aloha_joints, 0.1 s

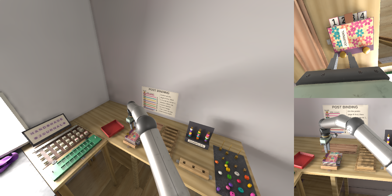R joints -17 59 -6 51 5 70 146, 713 179 94, 0 0 -100, -73 68 0, 32. Torso joints 475. Base. Camera 23 139 736, 88 -11 -46, -12 -99 0
[-0.300, 1.034, -0.097, 0.896, 0.089, 1.213, 2.543, 0.29, 0.475, 0.000, 0.000, 0.000]

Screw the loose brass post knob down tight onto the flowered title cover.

[-0.289, 0.975, -0.088, 0.929, 0.078, 1.238, 2.467, 0.29, 0.475, 0.000, 0.000, 0.000]
